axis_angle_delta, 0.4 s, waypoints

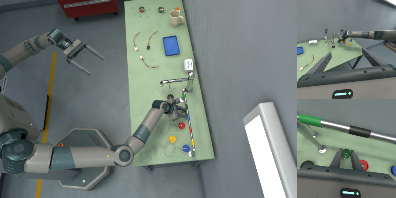R 830 -456 24, 53 -32 -79, -51 -86 0, 34. L 566 21 347, 28 -86 -43, -85 -42 31, 128. Camera 462 -713 1299, 18 36 -92, 76 -65 -10

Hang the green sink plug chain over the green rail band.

right position: -5.4 3.3 14.4; rotation: 0.05 -0.37 0.93 0.6; gripper: 3.2
left position: 0.0 0.0 0.0; rotation: -0.29 -0.96 0.03 0.1
